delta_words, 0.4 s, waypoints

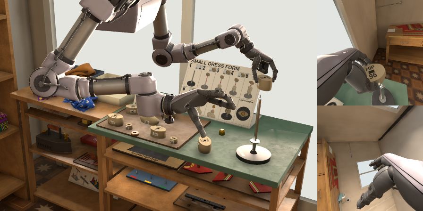R 177 495 1112, 62 32 -72, 69 -65 31, 96, tips 15 -12 123, 26 105 124, 5 106 125, -16 106 122, -40 102 103. L 445 554 1657, 6 90 -43, -99 1 -13, 50, tips 14 -14 124, 23 -79 125, 5 -79 125, -12 -43 56, -28 -40 51. Base. Camera 896, 1 38 93, 100 -2 0

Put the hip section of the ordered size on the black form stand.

R right 0 tipaway 0i500500500r500500500 L left 19 down 10 near 26 tipaway 0 close 14t504470493i499516497m500516496r500500500l500500500 B500500500
